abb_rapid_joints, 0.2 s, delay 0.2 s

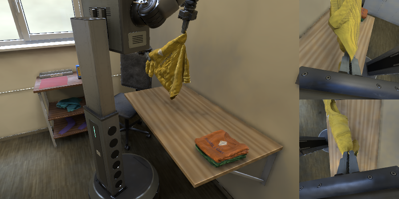R joints 136 35 -123 127 -48 25 -76, 433 -174 568, 4 25 -97, 99 -16 0, 4. L joints 78 46 -109 118 -26 9 -124, 398 91 345, -13 -77 -63, -99 16 0, 3. Torso joints 940. Base. Camera -594 -906 723, 62 64 -45, 71 -71 -1
T_ROB_R: MoveAbsJ [136.5,34.6,-123.0,127.0,-48.2,24.7,-76.3], vmax, fine, tool0;
T_ROB_R: g_MoveTo 3.6;
T_ROB_L: MoveAbsJ [78.5,45.7,-109.3,117.9,-25.5,8.5,-124.0], vmax, fine, tool0;
T_ROB_L: g_MoveTo 2.6;
Set_torso [939.6];
Set_base [0.0,0.0,0.0];

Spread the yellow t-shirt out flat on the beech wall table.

T_ROB_R: MoveAbsJ [134.7,39.0,-124.1,127.2,-46.9,23.2,-82.2], vmax, fine, tool0;
T_ROB_R: g_MoveTo 5.5;
T_ROB_L: MoveAbsJ [88.3,47.8,-107.7,123.6,-34.9,6.7,-114.4], vmax, fine, tool0;
T_ROB_L: g_MoveTo 0.0;
Set_base [-0.1,0.0,0.0];
